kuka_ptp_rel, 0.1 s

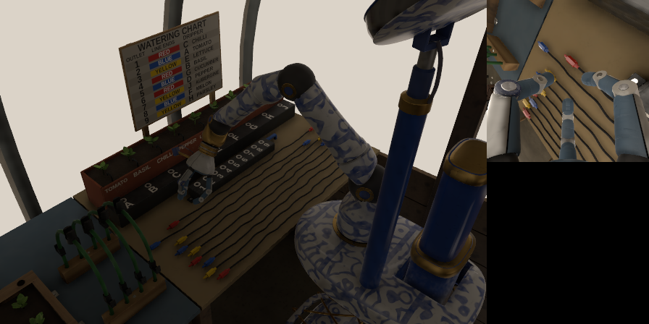R joints -17 36 -5 101 57 50 59, 524 264 95, 0 62 -78, 6 -78 -62, 44, tips 0 -30 146, 26 15 146, -26 15 147. Torso joints 489. Base. Camera -322 887 1037, 55 -57 -62, -73 -68 -1

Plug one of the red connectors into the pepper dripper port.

PTP_REL {A1 -0.91, A2 1.62, A3 0.08, A4 -1.41, A5 0.66, A6 -1.06, A7 2.19}
